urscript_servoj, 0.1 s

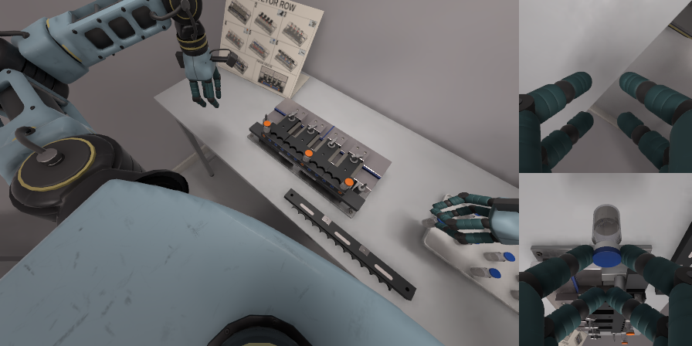R joints 104 89 -108 118 -70 68 36, 407 -289 139, 10 45 -89, -98 21 0, 16, tips 19 -15 131, 19 17 131, -19 7 128, -19 -8 128. L joints 85 86 -74 118 -85 99 -120, 387 368 195, 0 0 -100, -89 -46 0, 20, tips 19 18 131, 19 -18 131, -19 -18 131, -19 18 131. Torso joints 691. Base. Camera 106 32 550, 38 23 -90, 52 -86 0
servoj([1.8081, 1.5518, -1.8880, 2.0561, -1.2272, 1.1918, 0.6302]) # right
rq_move(218) # right
set_thumb([0.019, -0.015, 0.131]) # right
set_index([0.019, 0.017, 0.131]) # right
set_middle([-0.019, 0.007, 0.128]) # right
set_ring([-0.019, -0.008, 0.128]) # right
servoj([1.4769, 1.4970, -1.2899, 2.0672, -1.4886, 1.7360, -2.0895]) # left
rq_move(210) # left
set_thumb([0.019, 0.018, 0.131]) # left
set_index([0.019, -0.018, 0.131]) # left
set_middle([-0.019, -0.018, 0.131]) # left
set_ring([-0.019, 0.018, 0.131]) # left
set_torso([0.691])
set_base([0.000, 0.000, 0.0000])

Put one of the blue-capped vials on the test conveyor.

servoj([1.9180, 1.3720, -1.9327, 2.1422, -1.2289, 1.1210, 0.8911]) # right
rq_move(253) # right
set_thumb([0.019, -0.004, 0.127]) # right
set_index([0.020, 0.000, 0.124]) # right
set_middle([-0.019, 0.002, 0.126]) # right
set_ring([-0.019, -0.002, 0.126]) # right
servoj([1.4136, 1.4974, -1.2266, 2.0678, -1.4919, 1.7374, -2.0904]) # left
set_index([0.019, -0.018, 0.132]) # left
set_base([0.000, 0.000, 0.0004])
